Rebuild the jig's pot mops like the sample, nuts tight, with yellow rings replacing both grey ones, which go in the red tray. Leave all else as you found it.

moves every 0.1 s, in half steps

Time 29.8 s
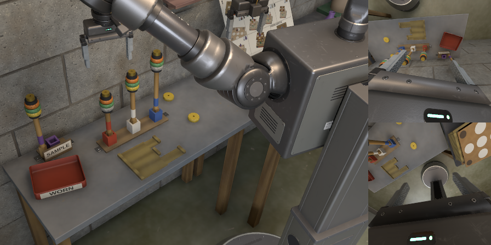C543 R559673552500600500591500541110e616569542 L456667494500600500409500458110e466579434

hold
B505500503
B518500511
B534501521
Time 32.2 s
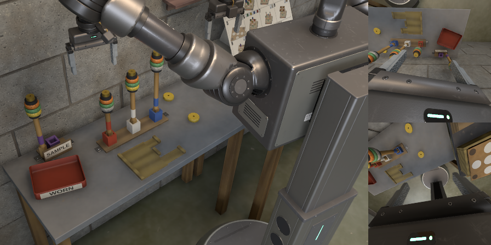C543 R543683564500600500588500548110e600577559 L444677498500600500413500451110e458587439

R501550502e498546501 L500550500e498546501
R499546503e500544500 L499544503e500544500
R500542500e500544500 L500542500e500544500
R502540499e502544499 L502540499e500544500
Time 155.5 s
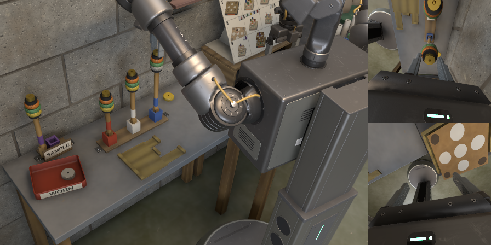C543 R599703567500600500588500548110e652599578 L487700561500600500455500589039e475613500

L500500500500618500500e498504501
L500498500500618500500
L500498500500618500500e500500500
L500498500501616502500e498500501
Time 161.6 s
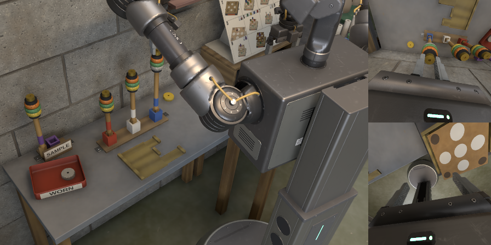C543 R599703567500600500588500548110e651599578 L487700561500600500419500441024e471619501

hold
hold
hold
L500498500501526502500
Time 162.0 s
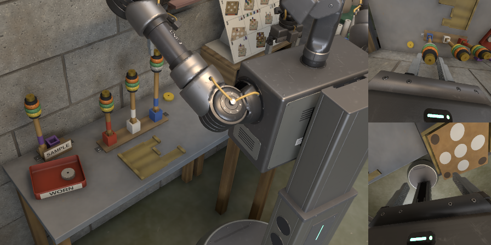C543 R599703567500600500588500548110e652599578 L487700561500600500419500441039e471619502

L500498500501568502500e512484497
L500500500500602500500
L501500497498616501500
L501500497498620501500e514480496
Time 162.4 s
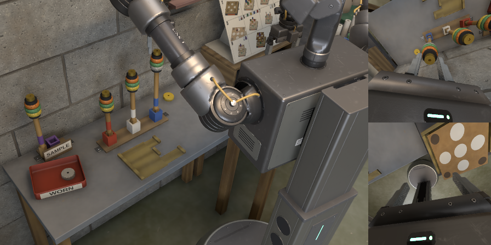C543 R599703567500600500588500548110e652599578 L487700561500600500400500496039e473616501

L500500500500620500500
L500498500500618500500
L500500500500618500500e504494498
L500500500500620500500e498504501
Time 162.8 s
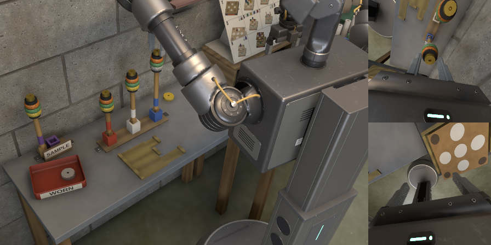C543 R599703567500600500588500548110e652599578 L487700560500600500429500571039e476613500

L500500500500620500500
L500500500500618500500e500500500
L500498500498620501500e501500502
L500500500498620501500
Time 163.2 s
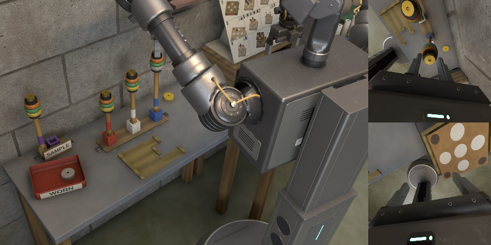C543 R599703567500600500588500548110e652599578 L487700560500600500504500600039e475613500

L500500500500618500500e498502501
L500500500500618500500
L500502500500620500500e496504500
L500500500500620500500
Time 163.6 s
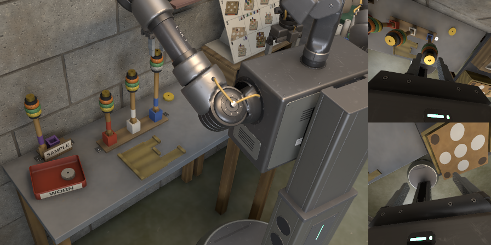C543 R599703567500600500588500548110e652599578 L487700561500600500576500565039e476613501

L500500500500618500500e497504499
L500498500500618500500
L500500500500618500500e496506500
L500500500500618500500
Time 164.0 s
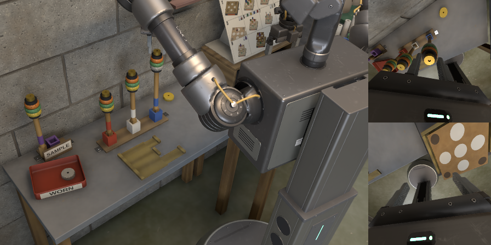C543 R599703567500600500588500548110e652599578 L487700561500600500599500489039e475613500

L499502498500620500500e498502501
L500500500500620500500e500500500
L500500500500618500500e498502501
L500500500498618501500e499502503
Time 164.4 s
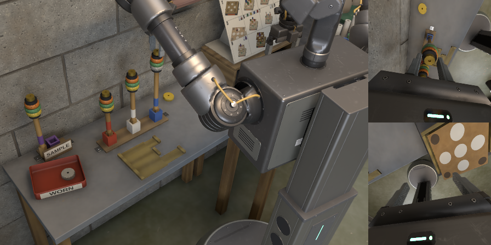C543 R599703567500600500588500548110e652599578 L487700561500600500560500420039e475613500

L502500499498618501500
L502500499500618500500
L500498500500618500500
L499498498500596500500
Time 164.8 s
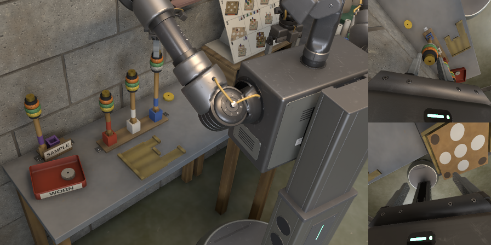C543 R599703567500600500588500548110e652599578 L487700561500600500482500402039e477611500

L499500498500550500500
hold
hold
L500500500500498500461
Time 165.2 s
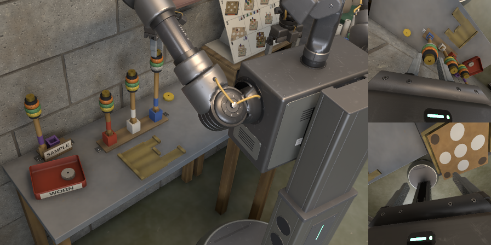C543 R599703567500600500588500548110e652599578 L487700561500600500460500408039e477610500

hold
hold
hold
hold
hold
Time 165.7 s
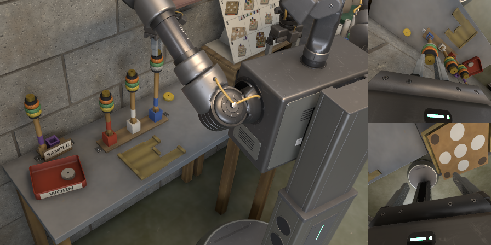C543 R599703567500600500588500548110e652599578 L487700561500600500461500408024e477611500

L500500500500476500500
L500500500500432500500
L500500500500396500500
L500500500500384500500
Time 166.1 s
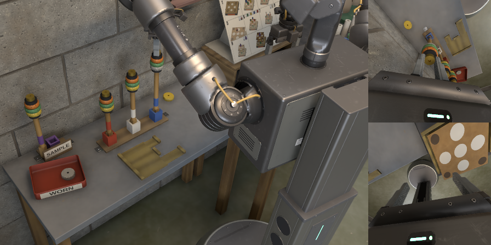C543 R599703567500600500588500548110e652599578 L487700561500600500499500400024e476613500

L500500500500382500500
L500500500500382500500e488516503
L500500500500380500500
L500500500502382499500
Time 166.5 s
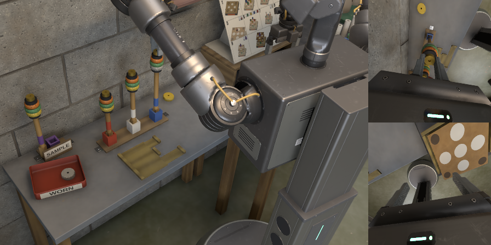C543 R599703567500600500588500548110e652599578 L487700561500600500573500431024e473616501

L500500500502382499500e495506498
L500500500502382499500
L502500499500382500500e502498499
L502500499500380500500e502498499
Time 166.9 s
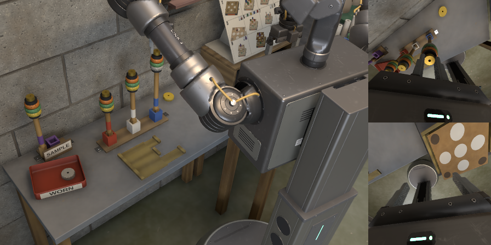C543 R599703567500600500588500548110e652599578 L487700560500600500600500506024e472618501

L500500500500382500500
L500500500500382500500e500498500
L500500500500382500500
L500500500500382500500e500498500
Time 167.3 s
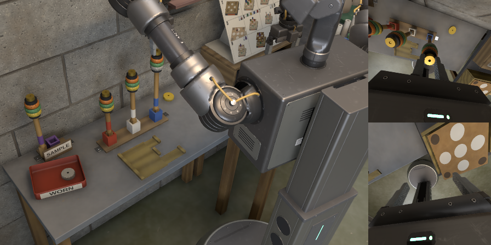C543 R599703567500600500588500548110e652599578 L487700561500600500564500577024e472617501

L500500500500380500500e501500497
L500500500501382502500
L500500500501382502500e502498499
L500500500500380500500
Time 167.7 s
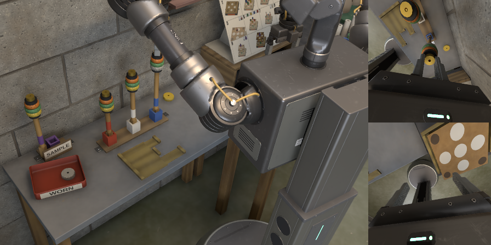C543 R599703567500600500588500548110e652599578 L487700561500600500487500599024e472618501

L500502500500382500500e504494498
L500502500500382500500e501496497
L500502500500380500500e501496497
L500502500500382500500e497502499
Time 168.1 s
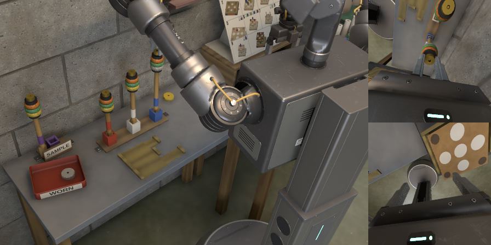C543 R599703567500600500588500548110e652599578 L487700561500600500419500558024e473617501

L500502500500380500500e497504499
L500502500500380500500e499498498
L500502500500382500500
L500502500500382500500e494510501
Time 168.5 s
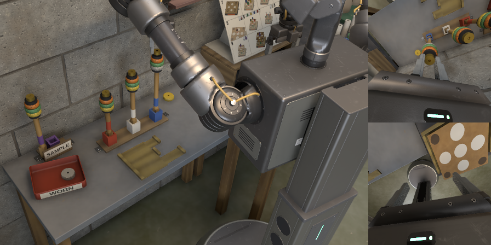C543 R599703567500600500588500548110e652599578 L487700561500600500402500480024e472617501

L500502500500406500500
L498502501500450500500
hold
hold
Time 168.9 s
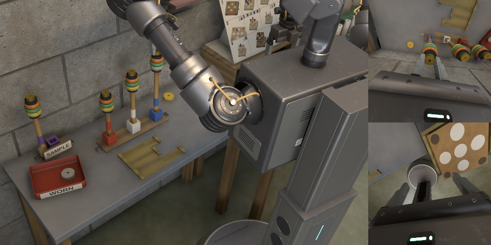C543 R599703567500600500588500548110e652599578 L487700561501600500419500441024e471619502

hold
L500502500501500502537
hold
hold
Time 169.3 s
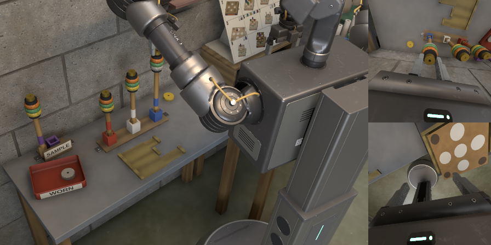C543 R599703567500600500588500548110e652599578 L487700561500600500420500441037e471619502

hold
hold
hold
L500502500500504500511
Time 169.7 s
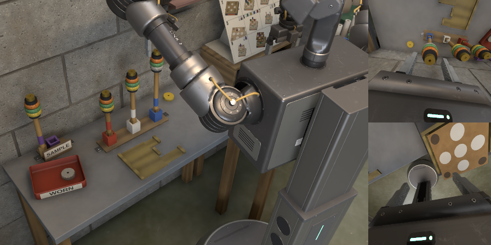C543 R599703567500600500588500548110e652599578 L487701561500600500419500441068e471619502

L500510500500510500500
L500520500500520500500
L499530498500528500500
L500534500500532500500
